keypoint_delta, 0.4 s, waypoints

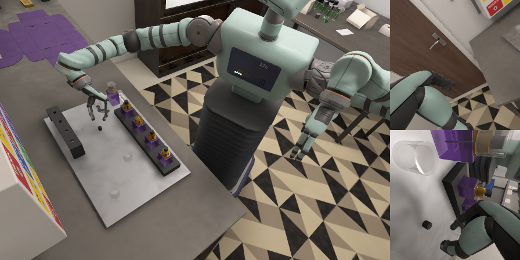R -254 713 598, 6 65 -76, 96 17 23, 13, tips 12 21 104, 13 58 105, 5 36 61. L 338 474 374, 0 100 0, 50 0 87, 81, tips 13 10 103, 18 -89 104, 3 -90 105. Base. Camera 784, 11 77 63, 99 -14 0

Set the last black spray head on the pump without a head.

R500500500492498498507501502t500492502i500509501m499501513 L500500500 B500500500
